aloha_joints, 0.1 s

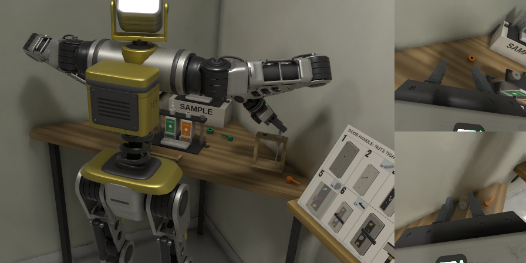R joints 98 61 -130 127 36 -98 -42, 387 -388 180, 36 -67 -65, -88 -47 0, 36. L joints 77 59 -123 133 0 -81 -66, 408 253 139, 77 18 -62, 22 -97 0, 60. Torso joints 475. Base. Camera -1036 -500 848, 85 26 -45, 31 -95 5
[1.344, 1.035, -2.141, 2.328, -0.001, -1.406, -1.145, 0.54, 1.703, 1.070, -2.264, 2.224, 0.634, -1.714, -0.728, 0.33, 0.475, 0.000, 0.000, 0.000]

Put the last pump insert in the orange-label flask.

[1.350, 1.040, -2.139, 2.335, 0.004, -1.407, -1.150, 0.54, 1.637, 1.059, -2.243, 2.196, 0.598, -1.704, -0.711, 0.33, 0.472, 0.000, 0.000, 0.000]
